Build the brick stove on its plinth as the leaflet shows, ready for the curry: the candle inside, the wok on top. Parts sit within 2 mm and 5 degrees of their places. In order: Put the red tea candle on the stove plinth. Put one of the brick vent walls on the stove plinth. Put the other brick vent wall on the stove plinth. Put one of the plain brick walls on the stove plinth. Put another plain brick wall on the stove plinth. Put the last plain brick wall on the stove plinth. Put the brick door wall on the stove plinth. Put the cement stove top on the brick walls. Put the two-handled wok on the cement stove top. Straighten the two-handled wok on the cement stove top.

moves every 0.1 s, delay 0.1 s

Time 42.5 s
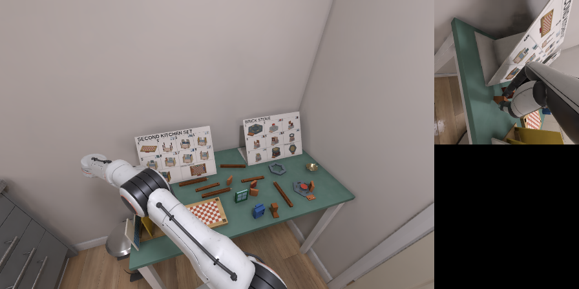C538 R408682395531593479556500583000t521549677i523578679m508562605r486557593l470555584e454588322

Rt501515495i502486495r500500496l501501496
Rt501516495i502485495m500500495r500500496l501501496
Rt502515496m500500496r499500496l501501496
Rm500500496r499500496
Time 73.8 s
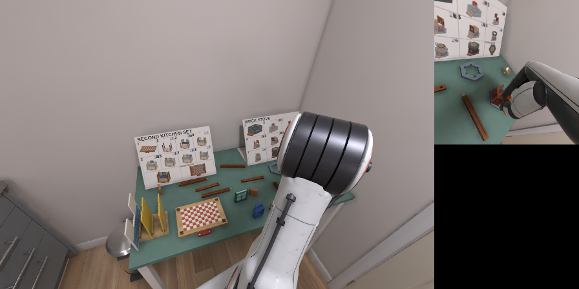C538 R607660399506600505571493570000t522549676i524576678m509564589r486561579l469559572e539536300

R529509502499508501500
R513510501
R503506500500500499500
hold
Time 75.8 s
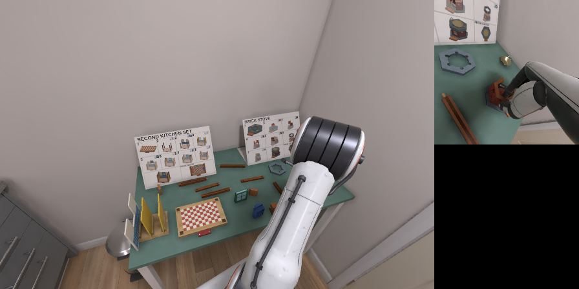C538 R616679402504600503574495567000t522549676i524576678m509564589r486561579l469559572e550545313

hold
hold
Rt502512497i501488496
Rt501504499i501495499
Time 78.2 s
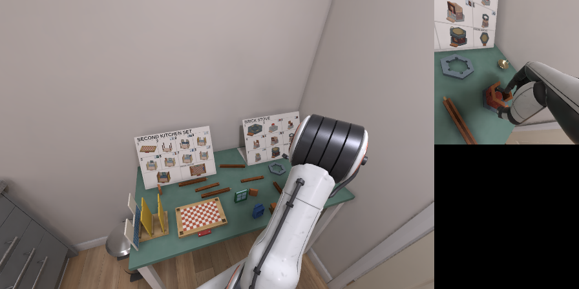C538 R614669401504600503573496569026t521533676i521600678m509562605r486557594l470555585e545540308

R470491497498491502500
R464496497498488502500
R460500497499487502500
R458502497499487502500
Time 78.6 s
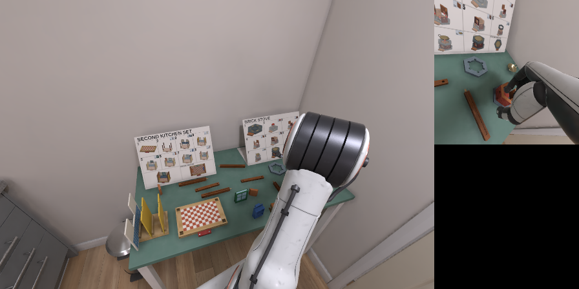C538 R600666400501600501561499580027t521533676i521600678m509562605r486557594l470555585e540537303

R457502497499487502500
R454501497499486502500
R453500497500486501500
R453498497500487501500
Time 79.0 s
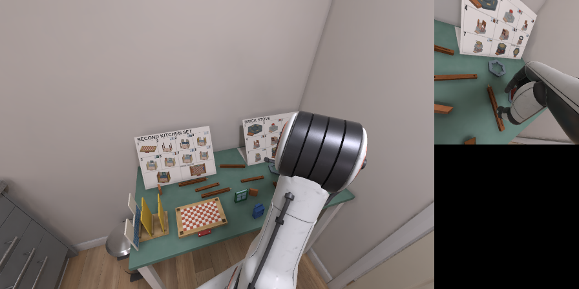C538 R581667398501600500543500590027t521533676i521600678m509562605r486557594l470555585e534534298

R456497497500488502500
R457496497501488503500
R460497497501490505500
R464500496501492508500
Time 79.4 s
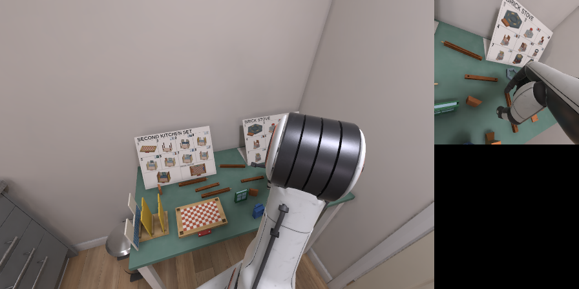C538 R563666397498600501528499596027t521533676i521600678m509562605r486557594l470555585e530532293

R468504496502494510500
R473509498503496512500
R480513499503498513500
R490515499502500509500
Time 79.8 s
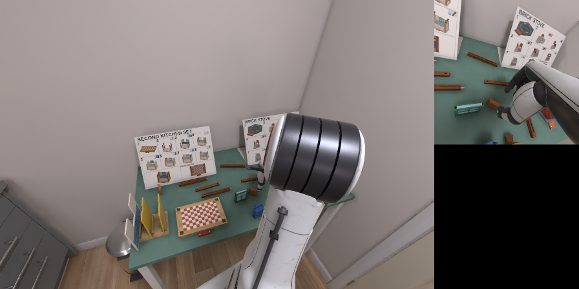C538 R550670396483598504521500598027t521533676i521600678m509562605r486557594l470555585e531533295

R498513499
R500508498
R500502499
hold
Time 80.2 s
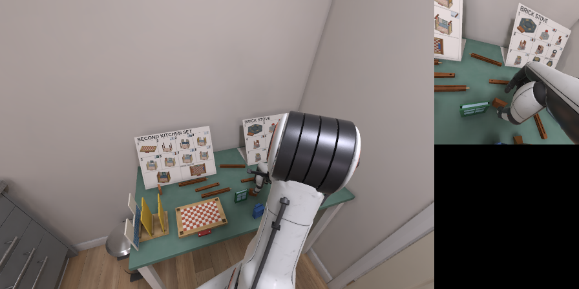C538 R550673396480598505522500598027t521533676i521600678m509562605r486557594l470555585e532534298

hold
R500508499
R500517499
R500517499
R500512499
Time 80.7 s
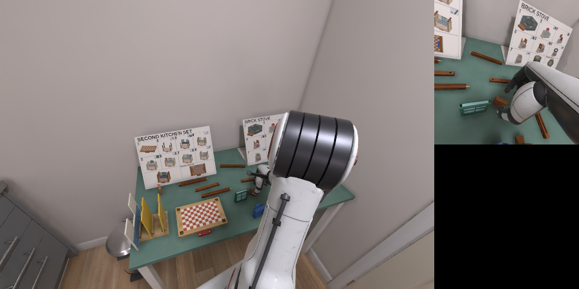C538 R550678396480598504522500598027t521533676i521600678m509562605r486557594l470555585e534535302

R500507499
R500505499
R500502500
hold
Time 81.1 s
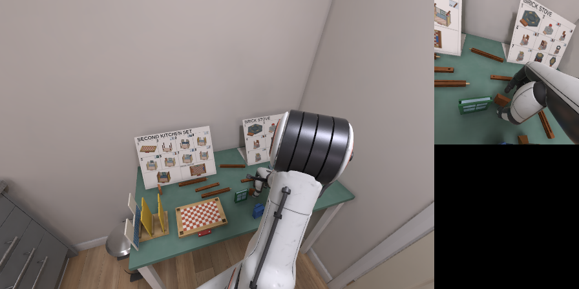C538 R550681396480598505522500598027t521533676i521600678m509562605r486557594l470555585e535536304

hold
hold
Rt500505500i500495500
hold
Ri500495500
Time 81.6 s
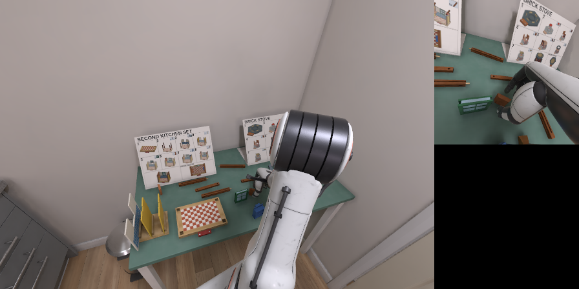C538 R550681396480598505522500598021t521536676i522597678m509562605r486557594l470555585e535536304

Rt500504500i500495500
Ri500495500
Rt500503500i500495500
Rt500504500i500495500
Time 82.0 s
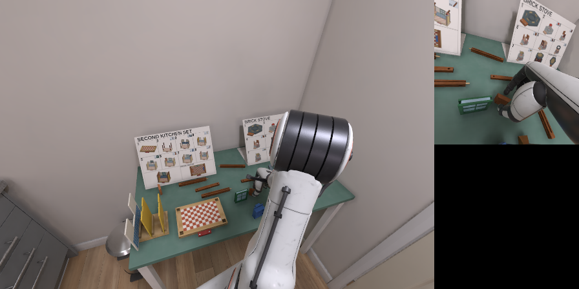C538 R550681396480598505522500598015t521540676i522591678m509562605r486557594l470555585e535536304

Ri500495500
Rt500504500i500495500
Rt500504500i501495500
Rt500504500i501494500
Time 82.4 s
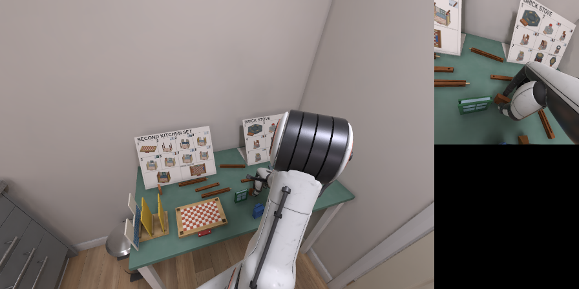C538 R550681396480598505522500598007t522545676i522585678m509562605r486557594l470555585e535536304

Rt500504500i501494500
Rt500504500i500495500
Rt499504500i500494500
Rt500501500i500499500
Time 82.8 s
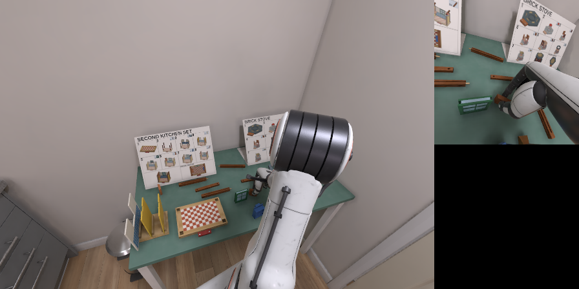C538 R550681396480598505522500598000t521549677i523579679m509562605r486557594l470555585e535536304

Rt500504499i501494498m500500499r500500499l501500499
Rt501510497i502489496m500500496r500500496l501501496
Rt502515495i503485494m500499495
Rm500500495r500500496l501501496
